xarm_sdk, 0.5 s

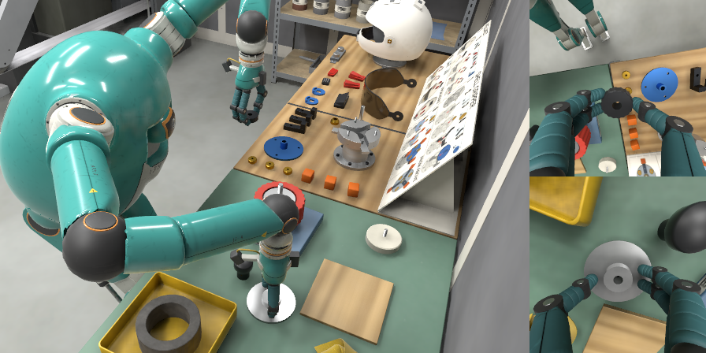R 484 -320 23, 0 1 -100, -17 99 1, 55, tips 0 -37 145, 12 36 146, -12 36 146. L 352 117 177, 0 1 -100, 45 89 1, 34, tips 0 26 145, 12 -25 146, -12 -25 146. Base. Camera 529 -891 800, -10 77 -63, 99 16 4
right.set_servo_cartesian([483.5, -320.4, 23.0, 179.3, 0.3, -170.1])
right.set_gripper_position(373)
right.move_thumb(0.0, -36.8, 145.3)
right.move_index(11.5, 35.6, 146.4)
right.move_middle(-11.5, 35.7, 146.0)
left.set_servo_cartesian([351.8, 116.7, 177.1, 179.4, -0.3, 153.4])
left.set_gripper_position(230)
left.move_thumb(0.0, 26.3, 145.3)
left.move_index(11.5, -24.8, 146.4)
left.move_middle(-11.5, -25.0, 146.3)
base.move(0.0, 0.0, 0.0)

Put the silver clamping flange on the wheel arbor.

right.set_servo_cartesian([483.2, -320.4, 22.9, 179.3, 0.3, -170.1])
right.set_gripper_position(264)
right.move_thumb(0.0, -27.9, 145.3)
right.move_index(11.5, 26.9, 146.4)
right.move_middle(-11.5, 28.2, 146.1)
left.set_servo_cartesian([351.7, 116.4, 177.3, 179.4, -0.3, 153.4])
left.set_gripper_position(133)
left.move_thumb(0.0, 3.1, 136.4)
left.move_index(11.5, -6.6, 140.5)
left.move_middle(-11.5, -6.7, 140.4)
base.move(-0.2, 0.0, 0.0)
